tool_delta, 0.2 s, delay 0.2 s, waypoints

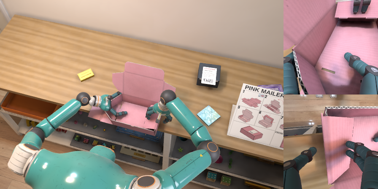R 27 1400 739, -20 98 6, -93 -21 29, 67, tips 0 -41 145, 12 42 146, -12 43 146. L -147 1436 842, 87 48 10, 0 19 -98, 74, tips 0 40 145, 12 -52 146, -12 -50 146. Base. Camera 1459, -3 84 54, 100 4 0

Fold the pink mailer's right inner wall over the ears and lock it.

R500503500506500501490t500505500i500494500m500494500 L490505505499498502507t500508501i500503501m500500500 B500500500
